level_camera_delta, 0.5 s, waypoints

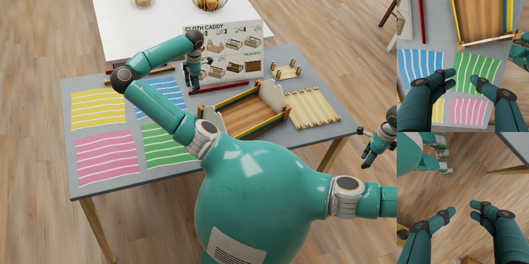R 641 972 694, -1 100 -1, 54 1 84, 26, tips 0 -22 146, 12 21 146, -12 21 147. L 24 980 1054, 1 100 1, 33 1 -94, 26, tips 0 22 145, 12 -21 146, -12 -21 147. Base. Camera 2090, 4 77 64, 100 -5 0

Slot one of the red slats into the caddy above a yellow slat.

R501500500500500500501t500500500i500500500m500500500 L501500500500500500501t500500500i500500500m500500500 B466582349
